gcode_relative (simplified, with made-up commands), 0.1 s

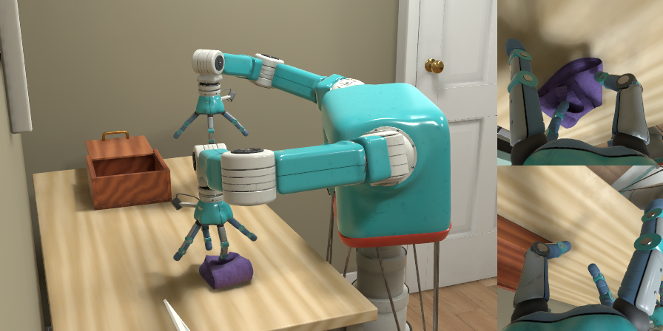R 440 -252 190, 0 0 -100, -9 100 0, 41, tips 0 -27 123, 96 0 108, 0 27 123, -96 0 108. L 402 184 47, -1 0 -100, 47 -88 -1, 57, tips 0 35 123, 90 0 114, 0 -35 123, -96 0 108. Base. Camera 281 1579 680, 3 -95 -30, -100 -2 -2

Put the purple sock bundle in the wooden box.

T1 G91 G1 X0.0 Y0.0 Z0.0 A0.0 B0.0 C0.0 S40.4
T2 G91 G1 X5.4 Y-10.5 Z-0.2 A0.0 B0.0 C0.0 S57.5
